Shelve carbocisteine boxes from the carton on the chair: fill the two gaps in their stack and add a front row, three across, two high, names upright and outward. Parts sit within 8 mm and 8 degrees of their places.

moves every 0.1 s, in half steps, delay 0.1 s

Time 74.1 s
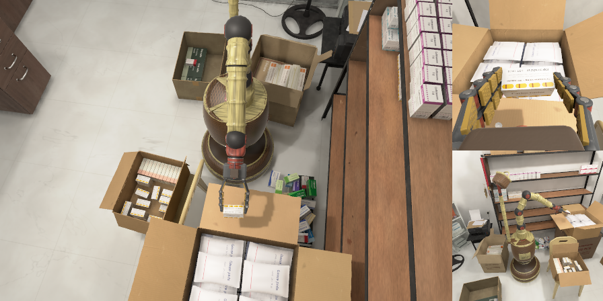C565 R494819333496548412400500504080e498733484

R615480504507480498500
R568488507506488500500
R543490507503492500500
R534490508503494500500
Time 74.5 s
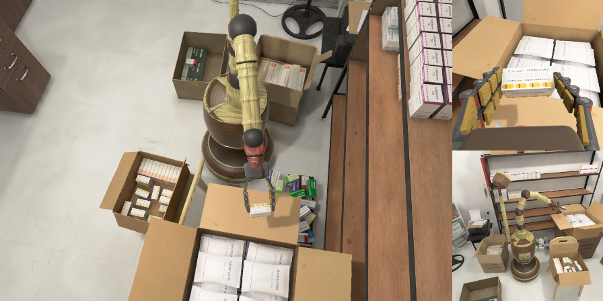C565 R517815333508552415400500490080e501732485

R533492506503496500500
R533492506503494500500
R533492506503494500500
R531492508504496501500
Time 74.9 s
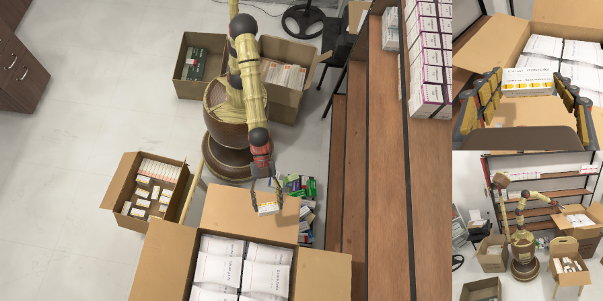C565 R524814334512554417401500486080e502732485

R530492506504496501500
R538490509503494500500
R581482519504486501500
R627474535506478500500
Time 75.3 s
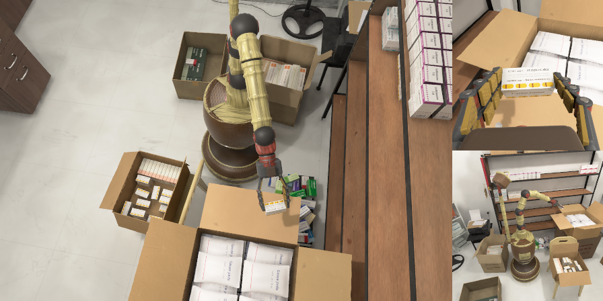C565 R531813335515557419402500482080e503732485

R650468548504474501500
R653468562503474500500
R648466574501472499500
R639466583499472499500
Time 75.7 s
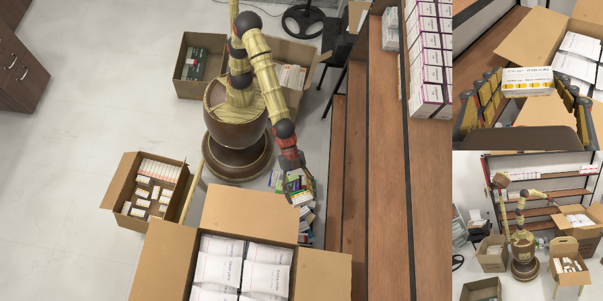C565 R560808344527559424406499467080e506731488

R634466591497472497500
R630466598497472497500
R625468607498472496500
R619472613500470497500
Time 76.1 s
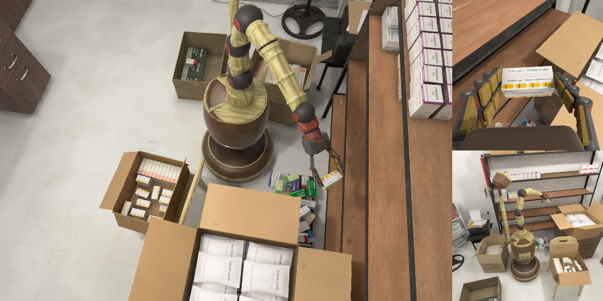C565 R588802361541558429414499449080e507730495

R614474619500470497500
R611478624500470497500
R603480630499470499500
R597482636500470500500
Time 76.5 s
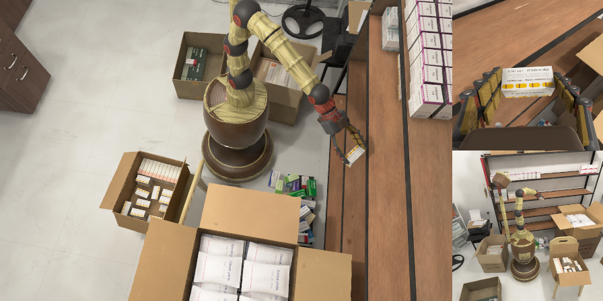C565 R612797385555557439425500433080e505729501

R589482642501470499500
R580482645501470499500
R571484649501470499500
R564484654501468499500
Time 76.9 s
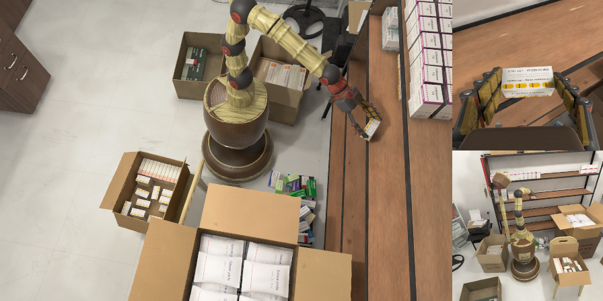C565 R630794413566557450440499420080e502729506

R555486657501468499500
R551488658501468501500
R544490660503468503500
R538490660503468503500
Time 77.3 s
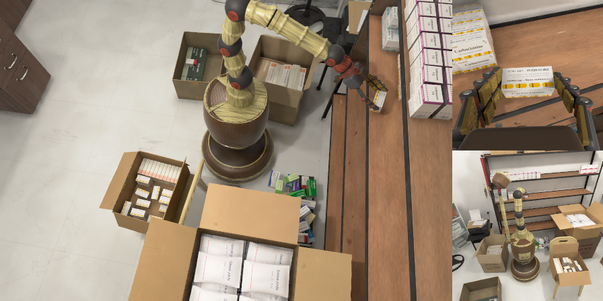C565 R643792445575557465458499409080e497728509

R533492663504468504500
R530494660503470506500
R527500646503480506500
R525506631503492506500
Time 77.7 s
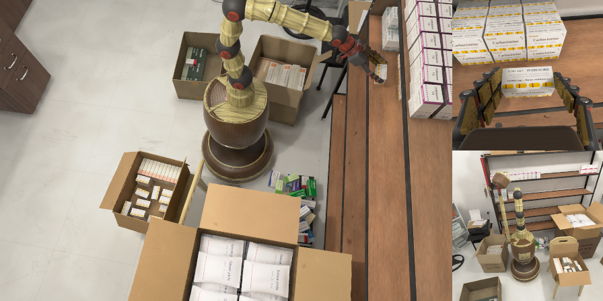C565 R650791478578560482478499402080e495728509

R520510610502502504500
R515510586500508500500
R509506555498508496500
R502500524
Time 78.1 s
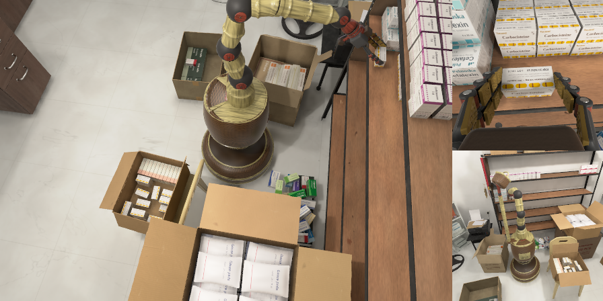C565 R655793501576562482478498402080e499729509

hold
hold
hold
hold
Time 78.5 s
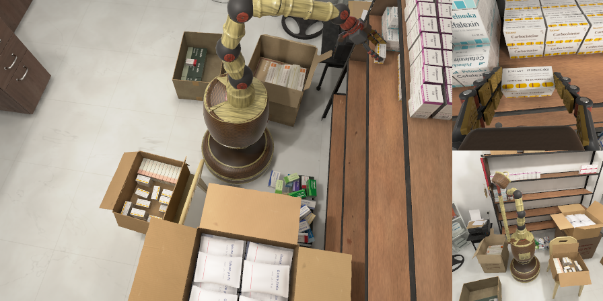C565 R656793504577560480476498403080e500729509

hold
R494496497
hold
R494496497
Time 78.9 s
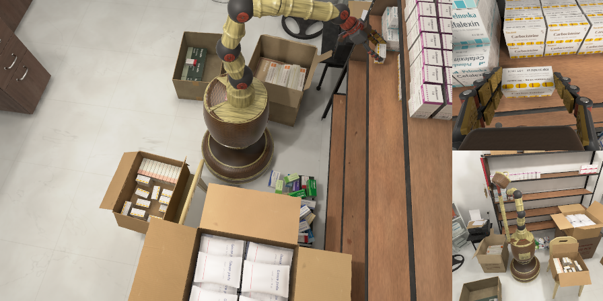C565 R656793504577561480476498403080e500729509

hold
hold
R517502494502500504500
R539508490503498508500
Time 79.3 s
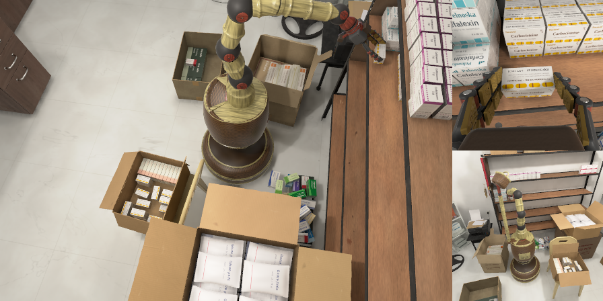C565 R655793504577561480476498403080e500729509

R562514487503498511500
R570516484503498511500
R562514484502498510500
R546512486
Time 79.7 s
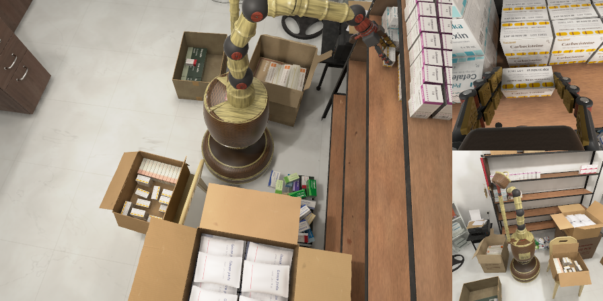C565 R669797502571568483478499402080e514730509

R522510494500500500500
R506508497501500499510
R499506499500500500507
hold
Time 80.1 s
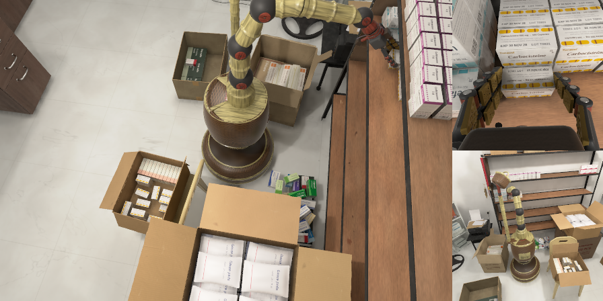C565 R674799501571568484478499402080e522731509

R499504499
hold
hold
R493492499
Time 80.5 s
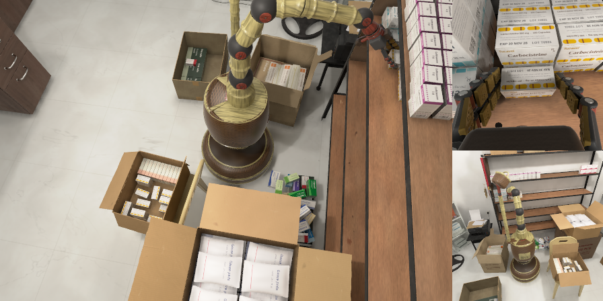C565 R674801501570569483478498402087e522731509

R480486501
R468478505
R449470510500500494500
R432466510500500492500
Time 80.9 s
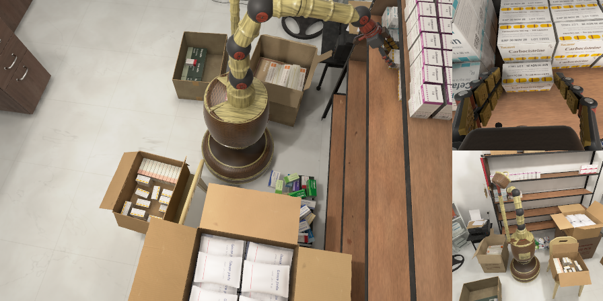C565 R670798502571569483478498402087e519730509

R419466501498500487500
R419466487498500487500
R437474456498498490500
R458482425
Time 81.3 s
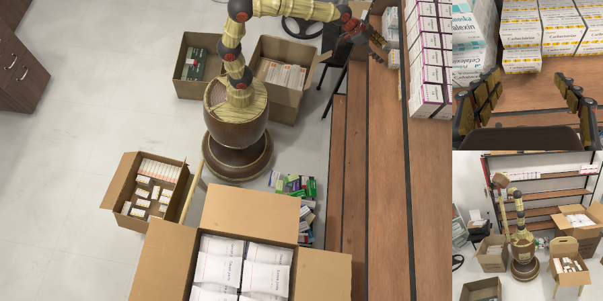C565 R654791501577562483478499402087e500729509

R475490410501498499500
R481490413
R483488428
R484490449500500500500
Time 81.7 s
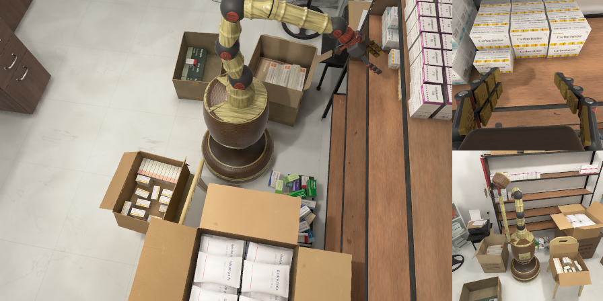C565 R649789484578560484480500402087e493728509

R491494475
hold
hold
R499496499
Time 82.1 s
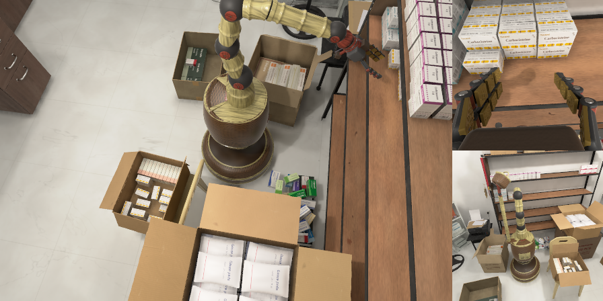C565 R648789479578560485480500402087e493728510

R498496493499500499504
R495496470499504499500
R491498439499512499500
R487498400500518497500
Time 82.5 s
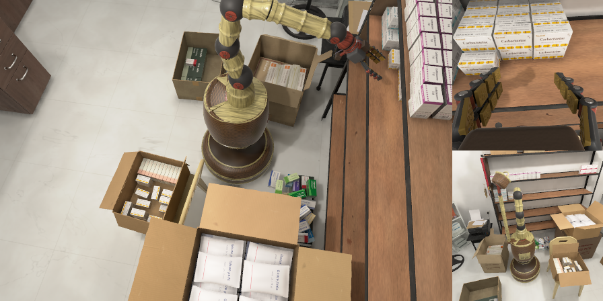C565 R648789475578560482478500402087e493728510

R482500370500524497500
R473500354500528497500
R465500351497528497500
R454500351497528497500
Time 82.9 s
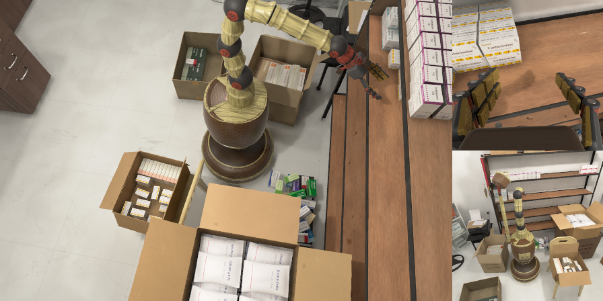C565 R644789449575559470462501407091e496728509

R447502353499530499500
R439504354499530499500
R433506359499530499500
R424506362497528500500
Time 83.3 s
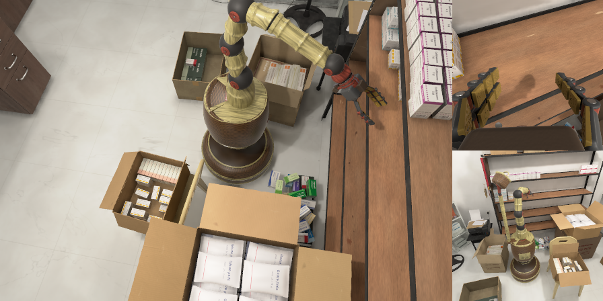C565 R633790419569558455445501417091e501729507

R417506366497528500500
R410506371497528500500
R405506377497530500500
R399510382499528501500
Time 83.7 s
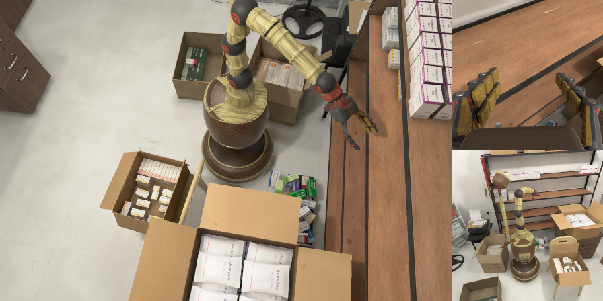C565 R617792392559557443430501428091e504729504

R395516387500528500500
R391522391500528500500
R387528396500528503500
R383532403500526503500
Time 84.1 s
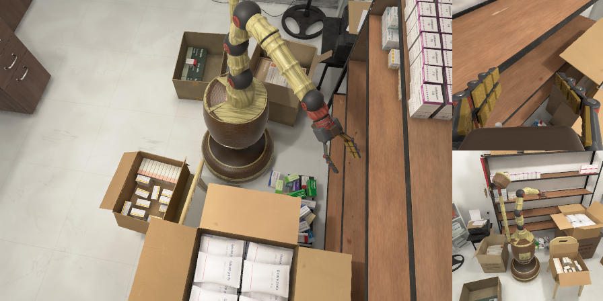C565 R596796369547557433418501443091e506729499

R379532410500526503500
R373534419501526501500
R369534423501526501500
R364534432500526503500
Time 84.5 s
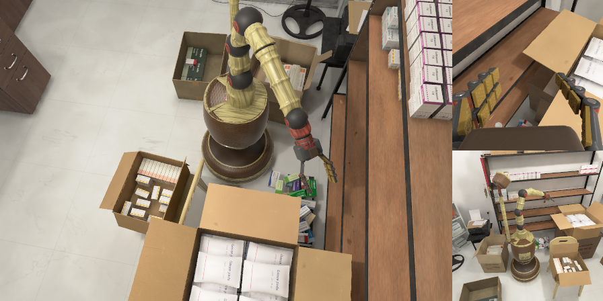C565 R571804350534559427409501458091e507731492

R360534442499526501500
R356530452497526500500
R350526460494526500500
R348522469490526499500
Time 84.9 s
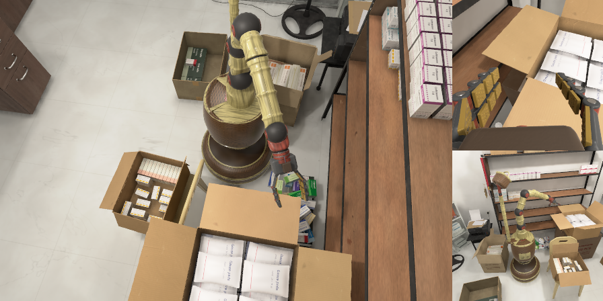C565 R543811338521558422403500475091e505732487

R345520477487526499500e480500489
R341518484484526499500
R337518492484526499500
R334522500489526500500
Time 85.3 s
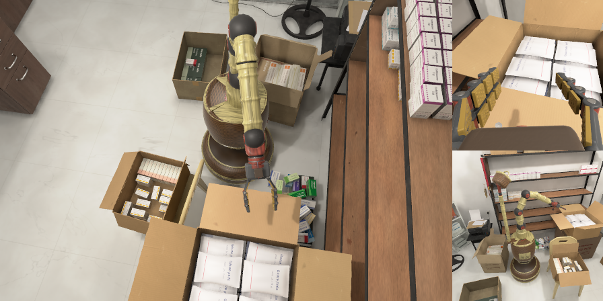C565 R513816333507551414400501492091e501732485

R336518507493526502500
R341520517496526502500
R344522523499526501500
R345524530501526501500
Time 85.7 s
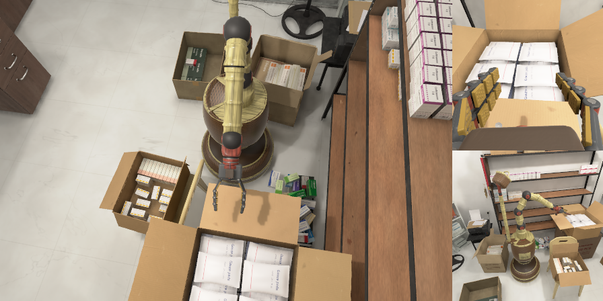C565 R481821334492547412400501510091e497734484

R348526535503528500500
R351532544503528500500
R356536551503526500500
R360542558503526500500
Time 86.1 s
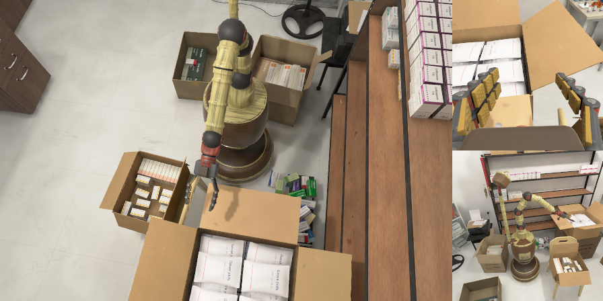C565 R451827341476548416404501528091e492735483

R363544563503526500500
R367548570503526500500
R373550576503526500500
R379552581503526500500
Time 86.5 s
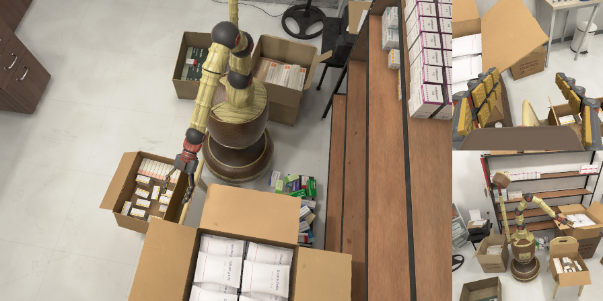C565 R423837354463550422410501544091e486736481

R383554585503526500500
R393558589503524500500
R405556586501522501500
R428544570501518501500
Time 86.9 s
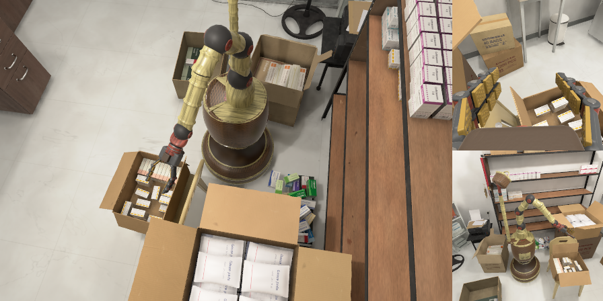C565 R400849371451552430418501558091e479739480

R452528551500514500500
R478512526
R496504510501504501500
hold
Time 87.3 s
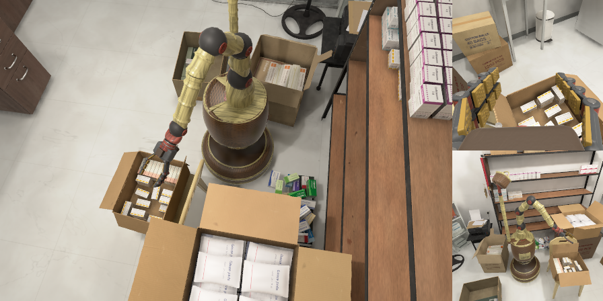C565 R391855380446552434423501564091e474741479

hold
R493504502498496493500
R486512500498492487500
R480520501502488483500
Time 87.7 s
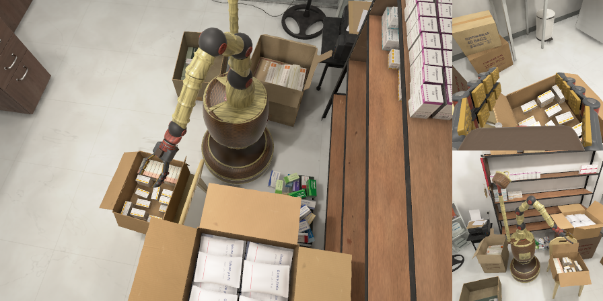C565 R390856380447553434423502564091e473742479

R480524501507486481500
R476526502509488481500
R475530504515490484500
R472534504522492488500
